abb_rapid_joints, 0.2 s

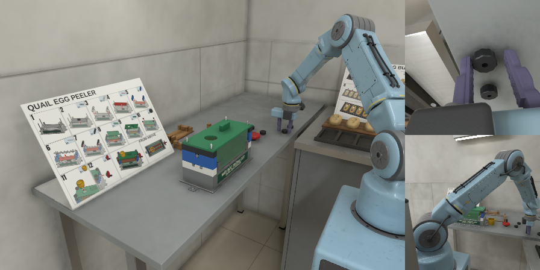R joints 55 48 14 91 -29 50 -137, 456 -411 19, 0 -1 -100, 100 1 0, 34. Torso joints 585. Base. Camera 109 755 474, 52 -77 -38, -83 -56 0
MoveAbsJ [55.2,47.9,14.5,90.8,-29.4,50.1,-136.8], vmax, fine, tool0;
g_MoveTo 34.4;
Set_torso [585.3];
Set_base [0.0,0.0,0.0];

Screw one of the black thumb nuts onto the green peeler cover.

g_MoveTo 0.4;
